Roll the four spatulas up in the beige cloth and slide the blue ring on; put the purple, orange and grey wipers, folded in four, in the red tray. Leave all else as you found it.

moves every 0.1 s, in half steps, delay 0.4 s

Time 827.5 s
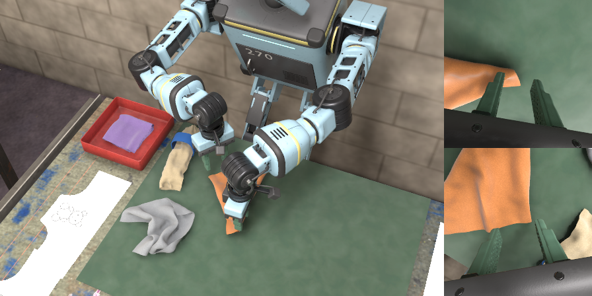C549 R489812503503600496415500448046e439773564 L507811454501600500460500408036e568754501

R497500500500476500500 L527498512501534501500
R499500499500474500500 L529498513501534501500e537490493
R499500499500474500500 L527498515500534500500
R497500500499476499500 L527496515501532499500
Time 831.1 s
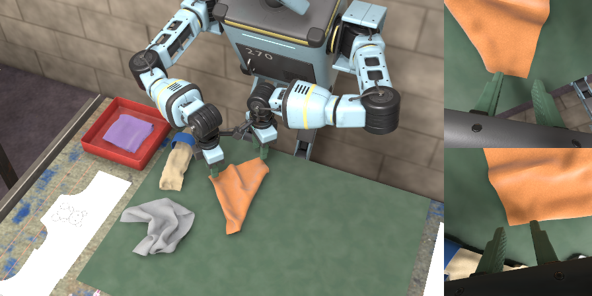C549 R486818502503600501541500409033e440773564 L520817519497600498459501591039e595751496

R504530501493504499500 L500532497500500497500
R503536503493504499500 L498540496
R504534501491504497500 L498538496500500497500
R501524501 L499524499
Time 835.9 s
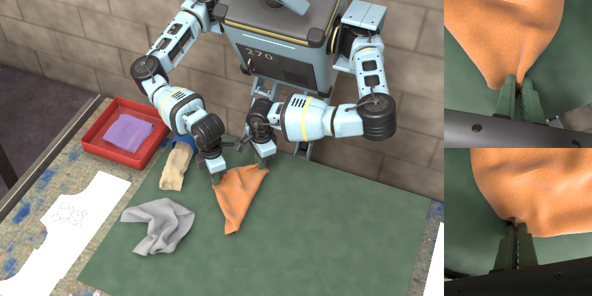C549 R488829500504600494538493408004e439779565 L521828515499600498460502591008e594757496

hold
hold
R500504497 L499500499
R500494497504498501500 L500492497
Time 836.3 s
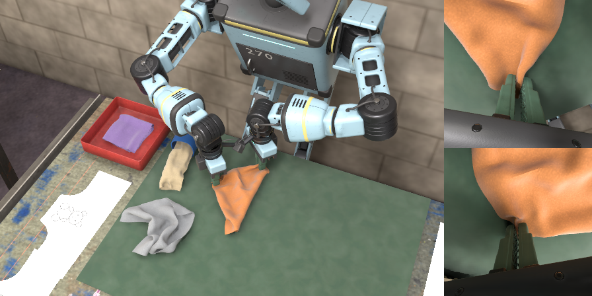C549 R488829500504600494538493408004e440779565 L521828515499600498460502591008e595757496

R501484496507496504500 L501480496501500501500
R503476494507496504500 L501474496
R501474496507496501500 L501474496501500501500
R498468493506502500500 L502468486501504501500
R500460486503508500500 L505462474500508503500
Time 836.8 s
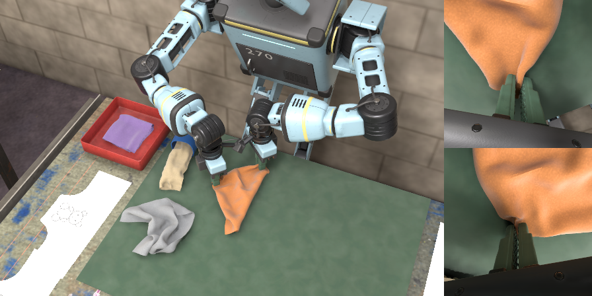C549 R488828500504600496539494408004e440778564 L521828514499600498460502591008e595757496

R502458486501510499500 L506460473500510503500
R501460487500512497500 L506460473500512503500
R500460486500512497500 L506460473499512501500
R498460484503512497500 L505460472497512503500
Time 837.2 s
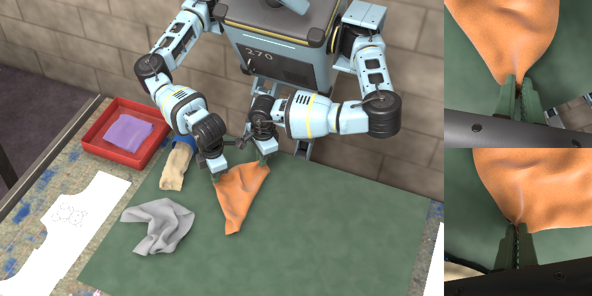C549 R488822498502600501540500408004e443774562 L522821513498600499461500592008e597754496

R498458484503512497500 L505460472499510504500e519478504
R501460484500512497500 L506460473500510503500
R502460486500510497500 L506460473499512501500
R500460486500510497500 L505460472499512501500
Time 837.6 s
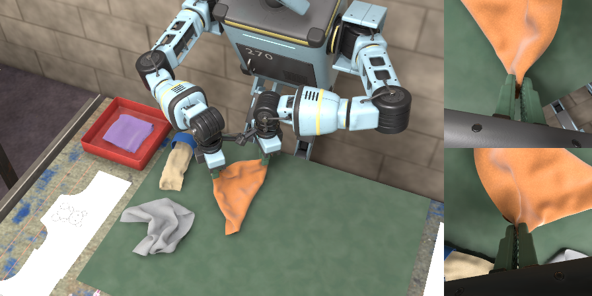C549 R489813495504600501532500405004e446770560 L523812507496600499469500595008e602751496

R498460484500512497500 L508460471500510503500
R500460486500512497500 L506460473499510504500
R497456489500512497500e508466497 L501456473497512503500
R491454495497514497500 L493454475494514503500
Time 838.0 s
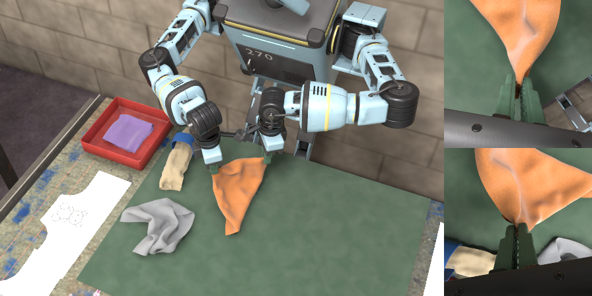C549 R489804492507600501523500403004e449765558 L524803500493600498477500597008e605747497

R490452496493516496500 L491454475493516504500
R490454496493516496500 L489456476493516504500e496480504
R491454495494514497500 L491454475493516504500e497476506
R491454495496514496500 L491454475494514503500
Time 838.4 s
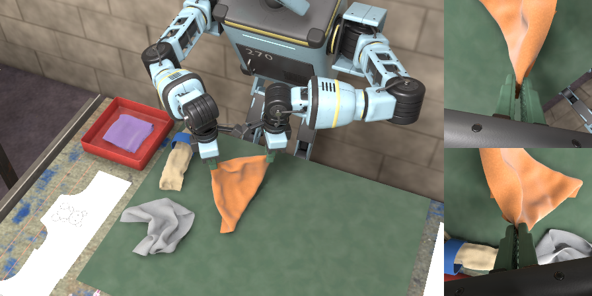C549 R488795489509600501514499401004e451759557 L526794494491600498486501599008e608744498

R490454496494516495500 L491454475494514503500
R490456496493516496500 L491454475493516504500
R491454495494514497500 L491454475493514504500
R491454495494514497500 L492456476494514503500
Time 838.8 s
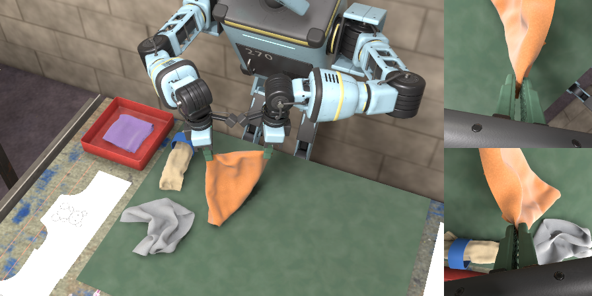C549 R486785488511599495504495400004e449754558 L524784490488599495497505600008e607740499

R491454495494516497500 L492454476493516504500
R489456495494514497500 L492456476493514504500
R494474497497508497500 L494474486
L498492496499502501500
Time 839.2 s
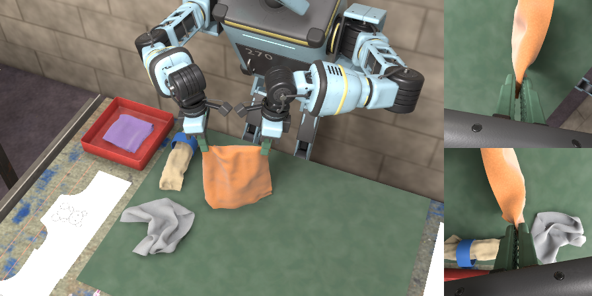C549 R484774487513598489491490401004e448749559 L521773483484598492509510599008e605737500

hold
L500502500500500500500
hold
B500502500
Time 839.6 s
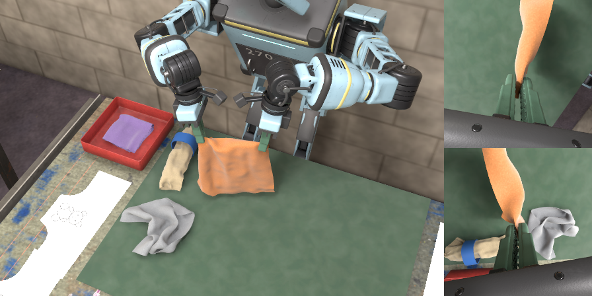C549 R482765486514598484482486403004e448745560 L520764479480597490518514597008e603734500

B500508500
B500516500
L506500497 B500523500
B500528500
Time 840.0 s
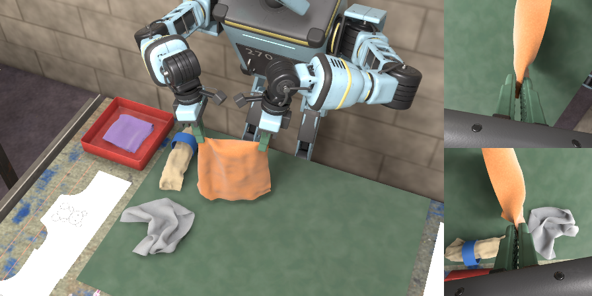C549 R482765486514598484481486403004e448745560 L520764479480597490519514597008e603735500

B500531500
B500533500
B500532500
B500529500
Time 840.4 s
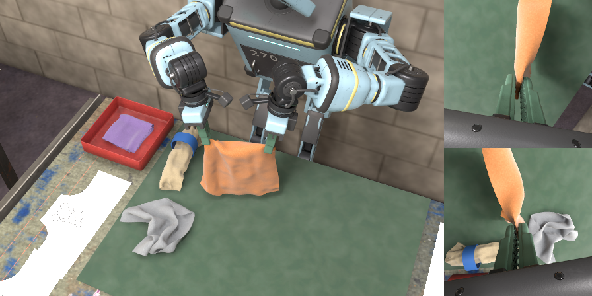C549 R488765484515598484481486403004e454745557 L525764476480597489519514597008e609735498

B500525500
B500520500
B500514500
B500506500
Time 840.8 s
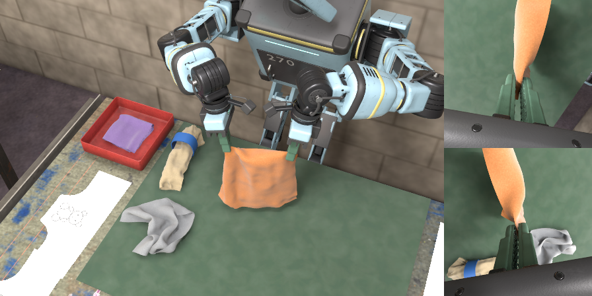C549 R501765477514598484481486403004e467745551 L539764470480597490519514597008e622735491

hold
hold
hold
hold
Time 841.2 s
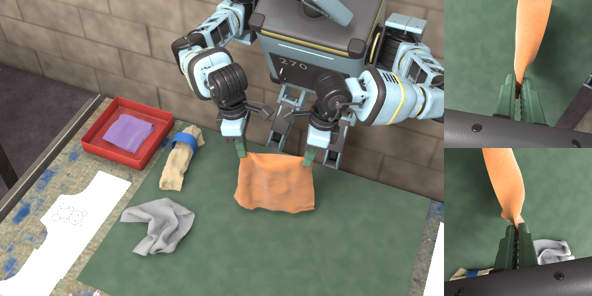C549 R510765473514598484481486403004e475745547 L547764466480597490519514597008e630735487

hold
hold
hold
hold
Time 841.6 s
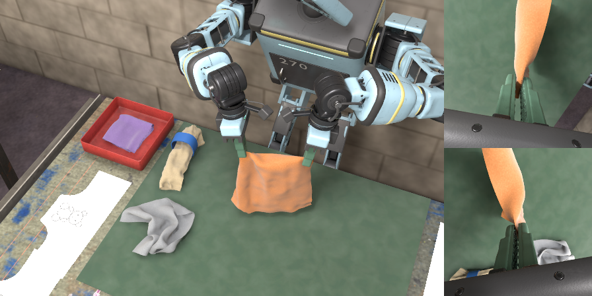C549 R509765473514598484481486403004e475745547 L547764466480597490519514597008e630735487

hold
hold
hold
hold
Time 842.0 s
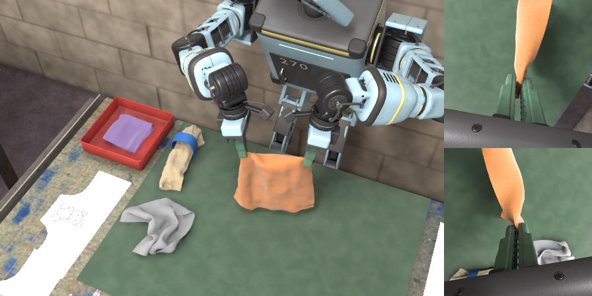C549 R509765473514598484481486403004e475745547 L547764466480597490519514597008e630735487

hold
hold
hold
hold
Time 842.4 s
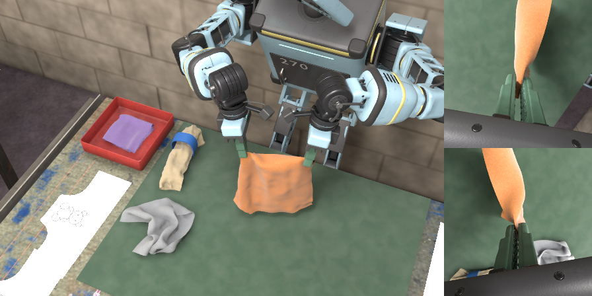C549 R509765473514598484481486403004e475745547 L547764466480597490519514597008e630735487

hold
hold
hold
hold
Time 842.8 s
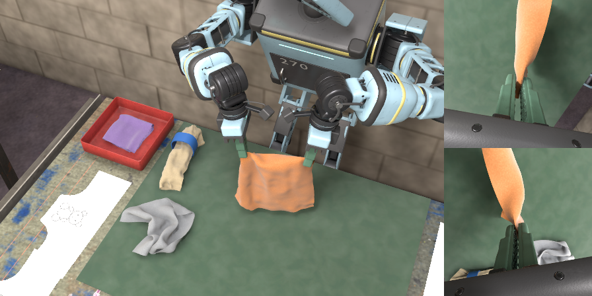C549 R509765473514598484481486403004e475745547 L547764466480597490519514597008e630735487

hold
hold
hold
hold
